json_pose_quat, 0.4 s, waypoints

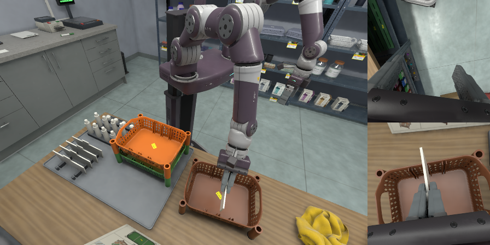R 488 -374 146, 26 -43 -86, -86 -51 0, 8. L 425 158 252, 0 0 -100, 0 100 0, 94. Base. Camera 567 -671 680, -52 51 -68, 67 74 5
{"right": {"position": [0.488, -0.374, 0.146], "rotation": [0.128, 0.837, -0.481, 0.228], "gripper": 0.008}, "left": {"position": [0.425, 0.158, 0.252], "rotation": [0.001, 0.000, -1.000, -0.001], "gripper": 0.094}, "base": [0.000, 0.000, 0.000]}

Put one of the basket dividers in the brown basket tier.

{"right": {"position": [0.490, -0.375, 0.142], "rotation": [0.128, 0.836, -0.481, 0.229], "gripper": 0.000}, "left": {"position": [0.425, 0.158, 0.253]}, "base": [0.000, 0.000, 0.001]}
